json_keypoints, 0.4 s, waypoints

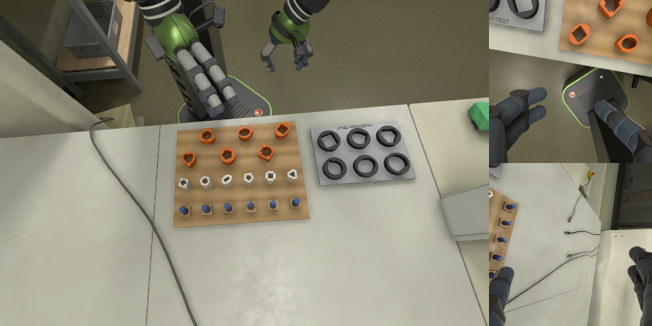R 460 -317 405, 82 -21 -53, 51 -13 85, 126, tips 0 -75 146, 12 74 147, -12 74 147. L 400 -36 220, 1 2 -100, -63 -77 -2, 54, tips 0 37 146, 12 -35 146, -12 -35 146. Base. Camera 665 -442 742, -28 22 -93, 73 68 -6
{"right": {"points": [361.2, -292.1, 468.3, 422.9, -307.5, 343.1, 497.3, -327.0, 467.3], "thumb": [0.0, -74.9, 145.6], "index": [11.5, 73.7, 146.7], "middle": [-11.5, 73.7, 146.7]}, "left": {"points": [398.3, -38.1, 340.1, 376.2, -64.7, 219.4, 423.4, -7.2, 221.0], "thumb": [0.0, 36.6, 145.8], "index": [11.5, -34.9, 146.3], "middle": [-11.5, -34.9, 146.3]}, "base": [0.0, 0.0, 0.000]}

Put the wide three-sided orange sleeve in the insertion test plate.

{"right": {"points": [361.3, -291.9, 468.6, 423.0, -307.3, 343.3, 497.4, -326.8, 467.5], "index": [11.5, 73.6, 146.8], "middle": [-11.5, 73.6, 146.8]}, "left": {"points": [398.3, -38.4, 340.2, 376.3, -65.0, 219.4, 423.5, -7.5, 221.0], "thumb": [0.0, 36.0, 146.1], "index": [11.5, -35.0, 146.2], "middle": [-11.5, -35.0, 146.2]}, "base": [4.8, 4.6, -0.116]}
